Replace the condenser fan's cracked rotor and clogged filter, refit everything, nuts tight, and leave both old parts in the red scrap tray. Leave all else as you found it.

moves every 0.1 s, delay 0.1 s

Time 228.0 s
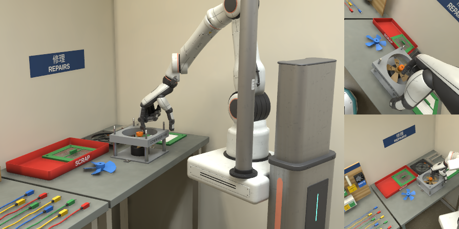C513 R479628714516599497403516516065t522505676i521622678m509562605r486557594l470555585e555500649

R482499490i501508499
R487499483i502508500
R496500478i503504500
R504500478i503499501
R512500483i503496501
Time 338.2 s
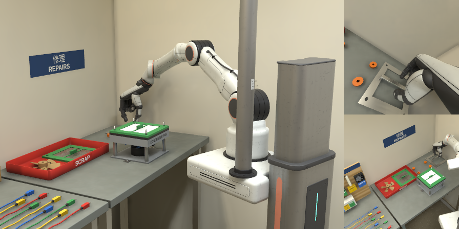C513 R444640804500600499414501551026t521533676i522599678m509562605r486557594l470555584e525547705

hold
hold
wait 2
R499498499
hold
hold
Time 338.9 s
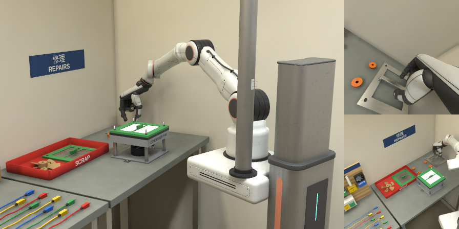C513 R443640804500600500414500551026t521533676i522599678m509562605r486557594l470555584e525546705

hold
R501505500t500504500i499495500
R501511500500501500500
R501512499t500504500i500495500
R501509499t500503500i500494500
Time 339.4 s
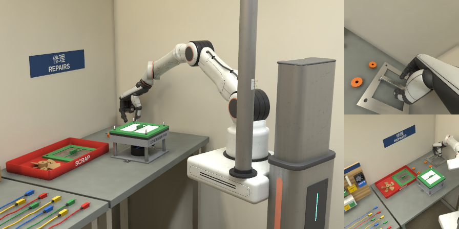C513 R444643804500600500415500552021t521537676i521596678m509562605r486557594l470555584e525548705

R501505499t500503500i500494500
R501503499t500503500i500494500
R500501499t500503500i501494500
Rt500504500i501494500
Ri501494500
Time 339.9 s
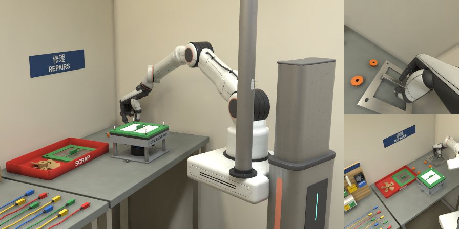C513 R444646804500600500415500552013t522540676i522588678m509562605r486557594l470555584e524549706

R501498500t499504500i500494500
Rt499504500i500494500
Rt500504500i500499499
Rt500504500i500500499
Rt500504500
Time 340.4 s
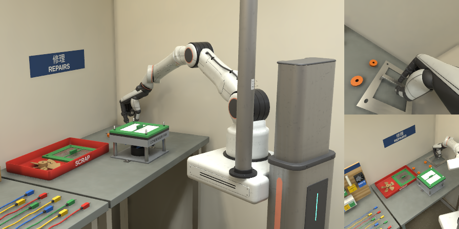C513 R443646804500600500415500552004t521546676i523581679m509562605r486557594l470555584e524549706

Rt500504500
Rt501511496i502488496m500500498r500500498l500500499
Rt503524491i505476490m500499495r500500496l500500496
Rt504534485i507466484r500500496l501501496
Rm500500495r500500496l501501496
Rm500500495r500500496l501501496
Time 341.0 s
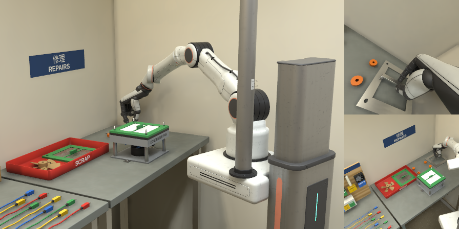C513 R444646804500600500415500552000t522551676i524579677m509562601r486557590l470556581e524549706

R501494499r500501496
R501489499m500500496r500501496l500501497
R501480498t504532487m500500496r500501496l500501497
R501474496
R503465488m500500496r500501496l500501497
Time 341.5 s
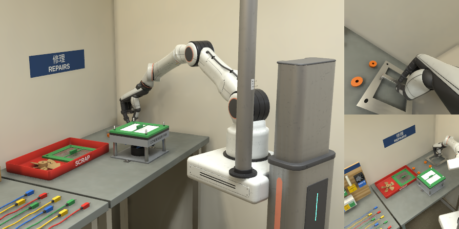C513 R444641803500600500415500552000t521551675i523579677m509562594r486558584l470558575e525545704

R505459480
R506457471500499500500m500501496r499501497l500501498
R507461464r499502498l500501499
R507464460
R508467458
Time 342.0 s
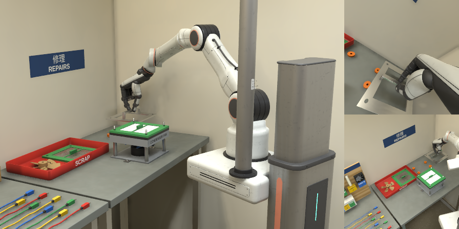C513 R446621790499600501414499552000t521551675i523579677m509563590r486560580l469559572e531524690

R509471456
R510475453
R510480451
R510486450
R510492448
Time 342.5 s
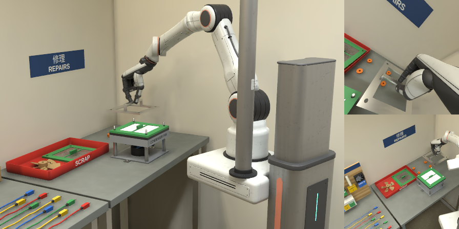C513 R451608765499600501414499552000t521551675i523579677m509563589r485560579l469560572e541508669

R511496447
R511499447
R511501448499499499500
R510502448
R510502448
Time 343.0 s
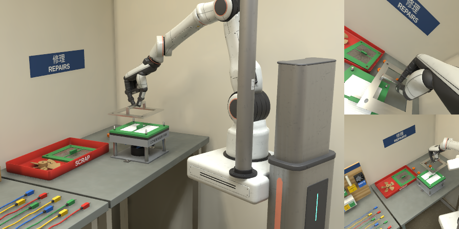C513 R457607738499600502414499551000t521551675i523579677m509563589r485560579l469560572e552501650

R511502449
R510502453
R508502461
R506501471
R504499486
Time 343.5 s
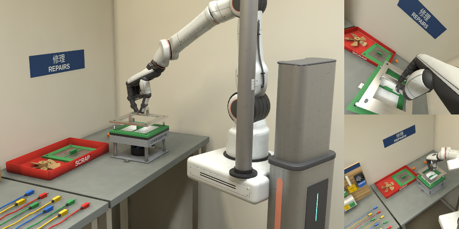C513 R462608713500600502414499551000t521551675i523579677m509563589r485560579l469560572e564499637

R502499496
hold
R500499500
R500498500499499500500
R500499500
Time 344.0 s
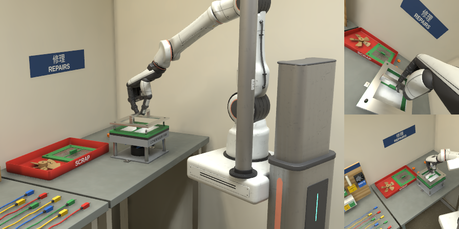C513 R463609711500600500414500551000t521551675i523579677m509563589r485560579l469560572e564499637

R499500501500500501500
R499501501
R500502500
R501503500
R501503500
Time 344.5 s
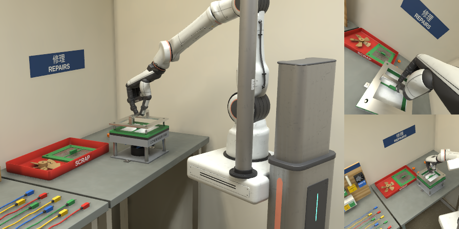C513 R462610711500600500414499550000t521551675i523579677m509563589r485560579l469560572e563499638

R501502500
R501502499
R501502499
R501501500
R501500500
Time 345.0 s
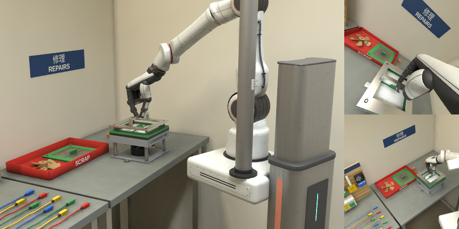C513 R462612711499600500414499550000t521551675i523579677m509563589r485560579l469560572e562499639

hold
hold
Rt505532487m500501499r500501500
hold
hold
R502499500
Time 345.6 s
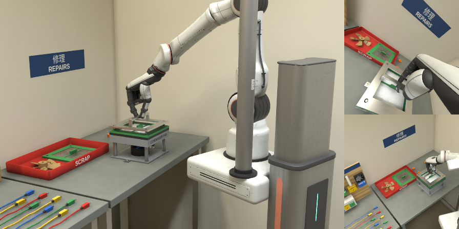C513 R462612711499600500414499550000t521551675i523579677m509564589r486561580l469560572e562499639

hold
hold
hold
R501504500
R501509500
R501509500
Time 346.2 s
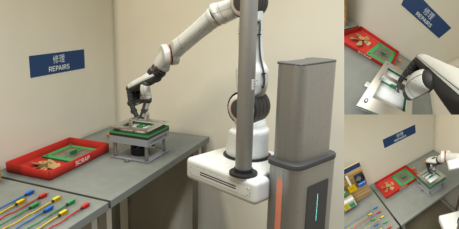C513 R462613711499600500414499550000t521551675i523579677m509564589r486561580l469560572e562499639

R501505501
hold
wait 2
Rt502517495i503483494
Rt500499500i500499500
Ri500501500
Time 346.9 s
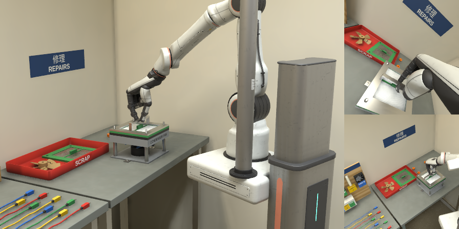C513 R462616711499600500414499550000t521551676i523580677m509564589r486561580l469560572e561499640

Rt500499500i500501500
Rt500499500i500502500
R501499499t500498500i499502500
R501498499t500491500i498510500m500498506r500497504l501498504
R500495500t500486500i498517500m500499506r500495505l500498504
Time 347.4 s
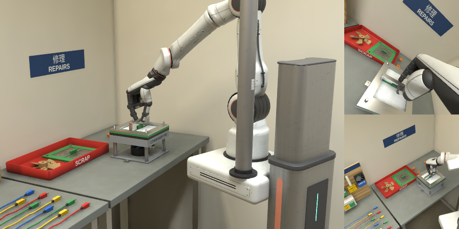C513 R462616711499600500414499551007t521546676i522585678m509564590r486560580l469559573e561499640

R499487502500501500500t500485500i499517500m500498511r500498508l501497508
R496479503500502500500m499500507r500499505l500499505
R487481508500503500500m499501506r500500504l501500505
R477489514500505500500t500498501m500500503r500500503l501500502
R467501521500506500500m500500503r500500503l501500502
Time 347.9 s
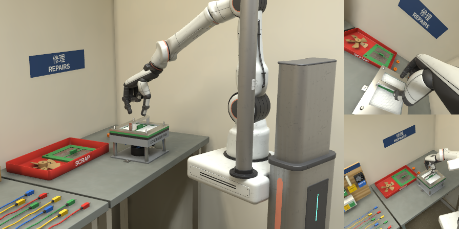C513 R456609715499600500416500555030t521531676i521602678m509563601r486557589l469557581e559499641

R461509525500506500500m500500503r500500503l500500502
R458515526500506500500m500500503r500500503l500500502
R459518525501507501500r500500503
R463520522501507501500m500500502l501499501
R469524519501506501500l501499501
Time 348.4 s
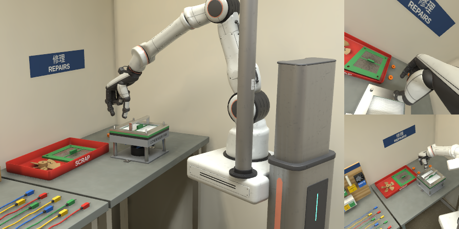C513 R434617728501600499424501565030t521530677i521602678m509562605r486557594l469556584e537505656

R477532515501506501500
R482541512501507501500
R485544510502507502500
R486544509501506502500
R489536508501505501500
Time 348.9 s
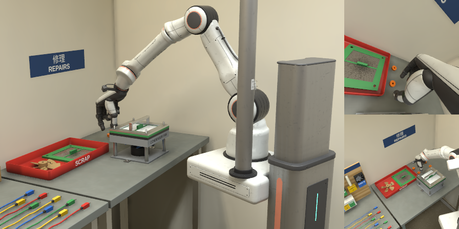C513 R424636734501600499431501573030t521530677i521602678m509562605r486557594l470556585e524513664

R492527506501504501500
R496513503501502501500
hold
hold
hold
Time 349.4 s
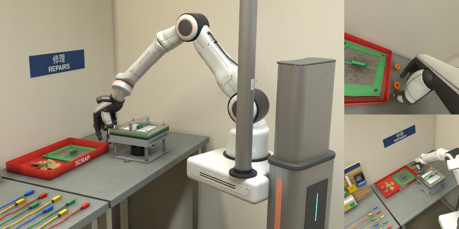C513 R421646736500600499435501576030t521530677i521602678m509562605r486557594l470556585e516520668

hold
hold
R502505499t500506500i500496501
R503510499
R503511499t500506500i500495500
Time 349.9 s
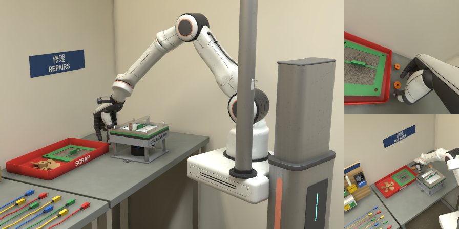C513 R421648736500600500435500576027t521533677i521601678m509562605r486557594l470556585e516520668

R502509500t500505500i500493500
R501506500t500505500i500493500
R501503500t500505500i500494500
R501500500t500505500i500493500
Rt500505500i500493500
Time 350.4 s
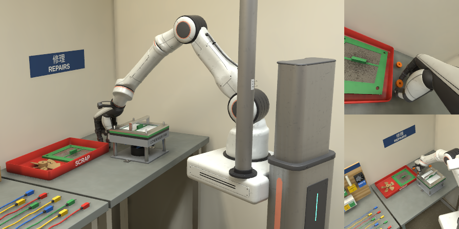C513 R421652736500600500435500576013t521542677i522591679m509562605r486557594l470556585e514522670

Rt500505500i500493500
Rt501504498i501495498r500500499
Rt501511497i502488496m500500496r500501496l500500497
Rt502518494i503482493r500500496l501500496
Rt502520494i503482494m500500495r500500496l501501496
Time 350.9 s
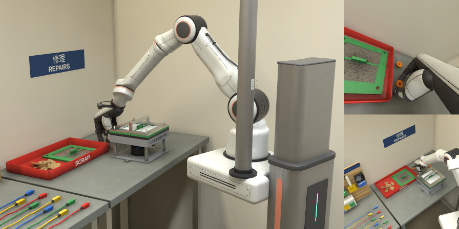C513 R421652736500600500435500576010t521543677i522587678m509562603r486557591l470556582e514522670

Rt502521494i503482494m500500495r500500496l501501496
Rt502520494r500500496
R501498499m500500496r500501496l500501497
R501493499500502500500m500500496r500501496l500501497
R502486499500505500500
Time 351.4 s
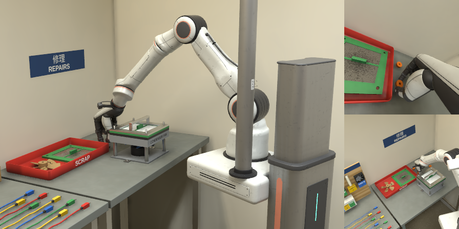C513 R421651736500600500435500576010t521544676i523587678m509563597r486557586l470557577e514522670

R503475498501508500500m500500496r500501496l500501497
R506467495500511500500m500500496l500501497
R511459489500514500500
R516454484500517500500m500501496r499502498l500501498
R521453479500518499500
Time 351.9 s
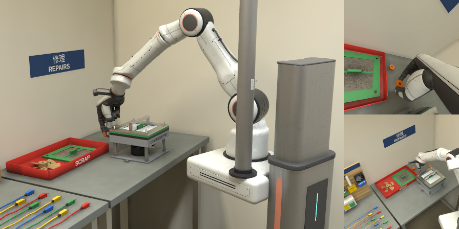C513 R424635733499600500452499587010t521544676i523587678m509563591r486559581l469559573e520516663

R524457475499518499500
R528463472499518499500
R531467469499518499500
R534472465499518498500
R536478464499518498500
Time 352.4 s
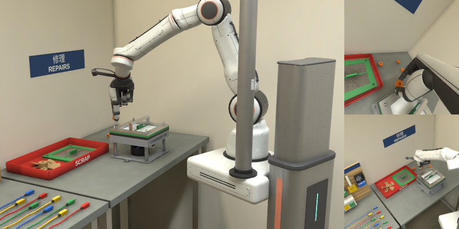C513 R440613717498600501487499599010t521544676i522587678m509564589r486560580l469559572e537504648

R537483463499518498500
R538487462498518498500
R538491461498518498500
R538495461498518498500
R536501463498517498500
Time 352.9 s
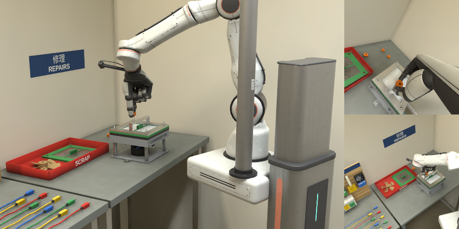C513 R458606698498600501518499598010t521544676i522587678m509564589r486560580l469559572e549500641

R532508468499515498500
R524516477499513498500
R514521487498510499500t503519495r500501499
R506520495498508499500
R502514498499505499500
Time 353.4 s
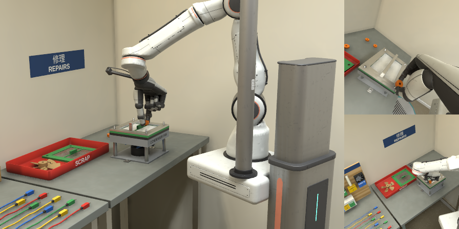C513 R471614686499600501543500590010t521544676i523587678m509564589r486561579l469559572e552500639

R501506500499502499500
hold
hold
hold
R501500501
R502501501
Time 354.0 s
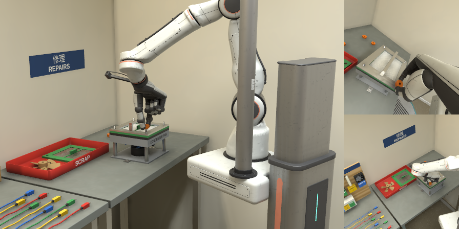C513 R471616686500600500544500590010t522544677i523587678m509564589r486561579l469559572e550500639

R502501501
R502501501
R501503500
R501505500
R501506500
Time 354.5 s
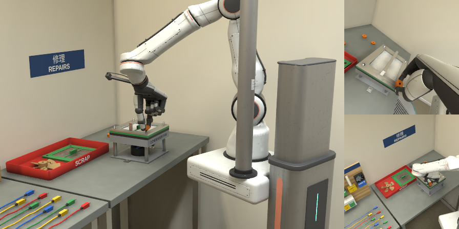C513 R471618686500600500544500590010t522544677i523587678m509564589r486561579l469559572e549500639

R501505500
R501503500
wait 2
Rt502510498i501491498
Rt499500500i500499500
Rt500499500i500501500
Rt500498500i500501500
Rt500498500i500502500
